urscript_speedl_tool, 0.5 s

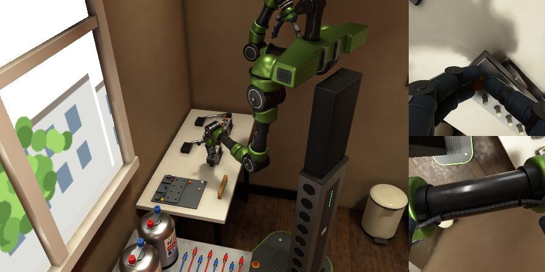R 373 635 1703, 0 100 0, -71 0 71, 126, tips 0 -75 146, 12 74 147, -12 74 147. L -31 1306 1652, 1 100 -2, -40 3 92, 5, tips 0 16 145, 12 -4 146, -12 -9 147. Base. Camera 2261, -3 58 82, 100 5 0

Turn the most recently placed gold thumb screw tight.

speedl(in_tool([-0.001, 0.001, 0.000, 0.00, 0.00, 0.00]), a=5) # right
rq_move(0) # right
set_thumb([0.000, 0.000, 0.000]) # right
set_index([0.000, 0.000, 0.000]) # right
set_middle([0.000, 0.000, 0.000]) # right
speedl(in_tool([0.002, -0.001, 0.000, 0.00, 0.04, 1.50]), a=5) # left
rq_move(255) # left
set_thumb([0.000, -0.002, -0.001]) # left
set_index([0.000, 0.003, 0.000]) # left
set_middle([0.000, 0.004, -0.001]) # left
set_base([0.000, 0.000, 0.000])
